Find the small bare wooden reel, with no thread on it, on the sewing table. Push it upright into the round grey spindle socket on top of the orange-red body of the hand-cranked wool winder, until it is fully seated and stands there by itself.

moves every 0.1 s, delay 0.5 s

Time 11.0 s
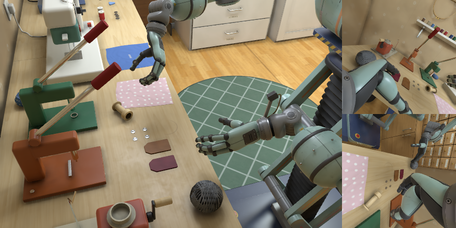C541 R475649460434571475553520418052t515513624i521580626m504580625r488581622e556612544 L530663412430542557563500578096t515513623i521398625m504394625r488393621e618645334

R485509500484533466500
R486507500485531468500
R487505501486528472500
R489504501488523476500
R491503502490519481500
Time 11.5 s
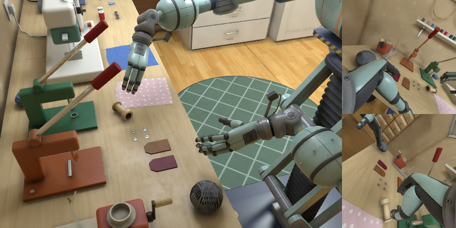C541 R468658460475595481489478403052t515513624i521580626m504580625r488581622e552617536 L530663412430542557563500578096t515513623i521398625m504394625r488393621e618645334

R494502502493514486500
R497502502495509491500
R499501502497505496500
R501501502499502499500
hold
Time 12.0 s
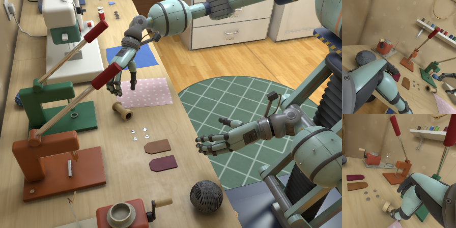C541 R463661458509592462436476427052t515513624i521580626m504580625r488581622e549618529 L530663412430542557563500578096t515513623i521398625m504394625r488393621e619645334

hold
hold
hold
hold
R502500503
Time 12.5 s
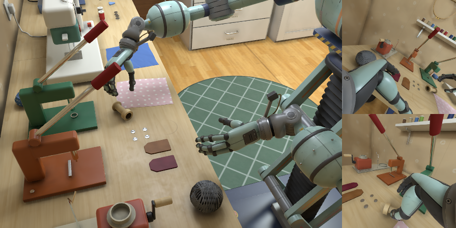C541 R461661458513589457428479434052t515513624i521580626m504580625r488581622e549618529 L530663412430542557563500578096t515513623i521398625m504394625r488393621e619645334

R503500503
hold
R502501502
hold
hold
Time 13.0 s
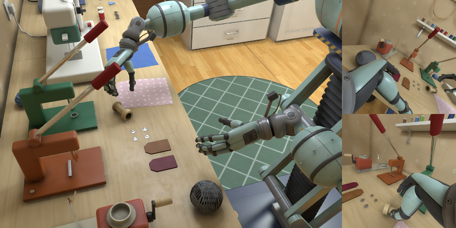C541 R461661459513589457428479434052t515513624i521580626m504580625r488581622e549618529 L530663412430542557563500578096t515513623i521398625m504394625r488393621e619645334

R501507499
R500515497
R499523495
R498527495t500501500i500498500m500499500r500499500
R498528495t500505500i500495500m500495500r500495500
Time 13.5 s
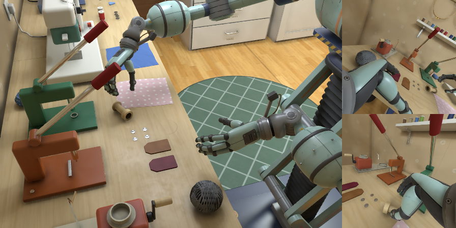C541 R462661459513589457428479434052t515513624i521580626m504580625r488581622e549618529 L530663412430542557563500578096t515513623i521398625m504394625r488393621e619645334

R499525497i500497500m500499500
R500519498500500500500t500501500m500499500r500499500
R500514499t500502500i500499500m500498500r500499500
R501507500t500507499i500495499r500499500
Rt499500500i500499500m500499500
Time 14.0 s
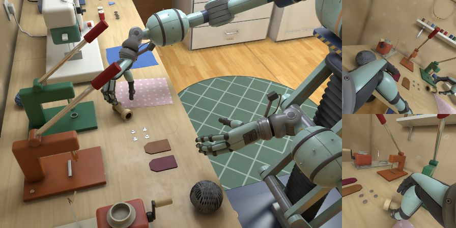C541 R460673456514589457428479434049t515515624i521578626m504579625r488580622e548622522 L530663412430542557563500578096t515513623i521398625m504394625r488393621e619645334

Rt500499500m500499500
Rt500499500i500499500m500499500r500498500
Rt500504500i500495500m500495500r500495500
Rm500495500r500495500
Rt500504500i500495500m500495500r500495500
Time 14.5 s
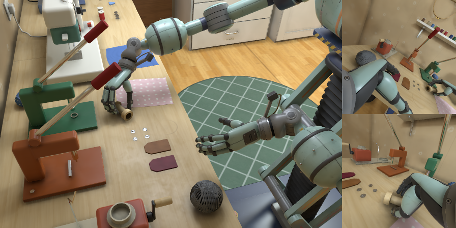C541 R459679455514589457428479434039t515521624i521573625m504576625r488576622e547624517 L530663412430542557563500578096t515513623i521398625m504394625r488393621e619645334

Rt500498500i500499500m500495500r500495500
Rt500501500i500498500m500499500r500494500
Rt501511498i500494499m500499499r500496500
Rt501521495i500490497m500497498
Rt501523494i500489497m500495498r500497499
